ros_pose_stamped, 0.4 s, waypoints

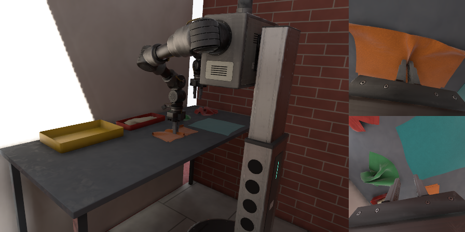R 472 -328 172, 0 0 -100, -100 9 0, 36. L 404 -25 14, 0 0 -100, -5 -100 0, 6. Base. Camera -426 1019 448, 61 -75 -25, -77 -64 4
right_pose: {position: {x: 0.4725, y: -0.3285, z: 0.1718}, orientation: {x: 0.673, y: -0.740, z: -0.002, w: 0.000}}
right_gripper: {position: 0.0357}
left_pose: {position: {x: 0.4037, y: -0.0255, z: 0.0140}, orientation: {x: 1.000, y: -0.026, z: 0.002, w: 0.001}}
left_gripper: {position: 0.0063}
base: {forward: 0.0000, left: 0.0000, turn_left: 0.000}

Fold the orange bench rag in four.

right_pose: {position: {x: 0.4729, y: -0.3286, z: 0.1715}, orientation: {x: 0.673, y: -0.740, z: -0.002, w: 0.000}}
left_pose: {position: {x: 0.4030, y: -0.0245, z: 0.0119}, orientation: {x: 1.000, y: -0.026, z: 0.001, w: 0.001}}
left_gripper: {position: 0.0143}
